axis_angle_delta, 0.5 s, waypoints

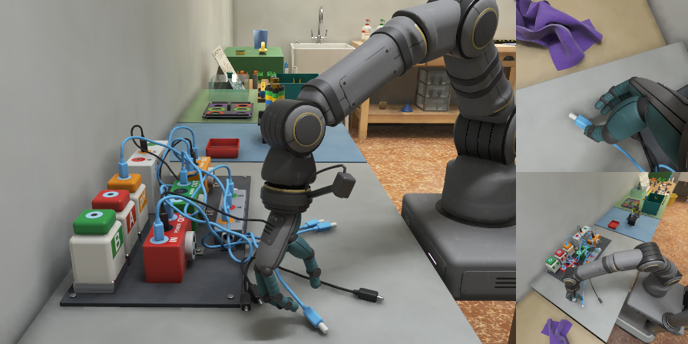R 421 314 57, -49 -12 -87, 77 41 -49, 28, tips 13 19 104, 18 60 105, 4 60 105. Base. Camera 476 863 415, 0 -94 -33, -100 0 0

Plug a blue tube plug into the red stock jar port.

position: -1.0 -1.6 -3.4; rotation: 0.48 0.64 -0.60 1.4; gripper: 1.0; thumb: 0.1 0.9 -0.2; index: 0.0 -0.7 -0.1; middle: 0.0 -0.4 -0.1
